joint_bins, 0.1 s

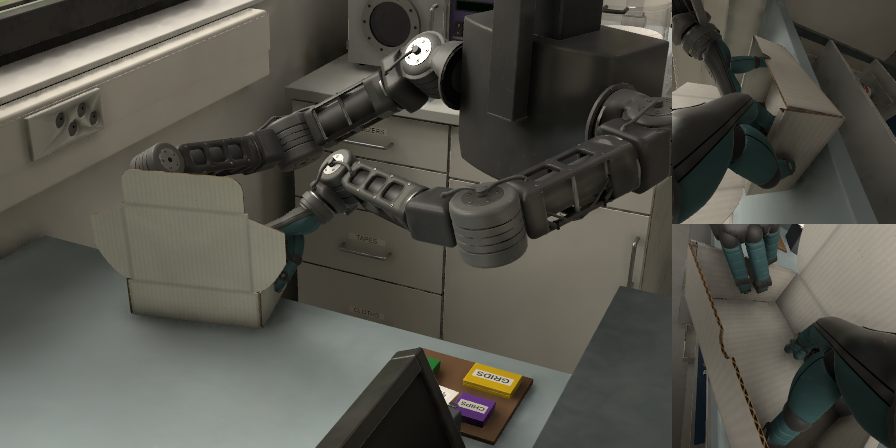R joints 40 43 -29 81 86 -84 -63, 573 -286 15, 2 2 -100, 19 98 2, 96, tips 15 -9 123, 21 106 124, 4 106 125, -12 106 122. L joints 78 -3 -98 94 28 -82 42, 480 -166 42, 45 37 -81, -63 77 0, 4, tips 16 -41 122, 24 -59 125, 5 -59 124, -10 -43 56. Torso joints 272. Base. Camera 1294 1048 859, -55 -71 -43, -79 62 -1

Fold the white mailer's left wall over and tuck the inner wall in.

128 128 128 128 128 128 128 255 128 128 128 128 128 128 128 128 128 128 128 128 126 128 126 126 126 130 129 1 127 131 130 128 127 128 128 127 129 128 128 128 128 128 128 128
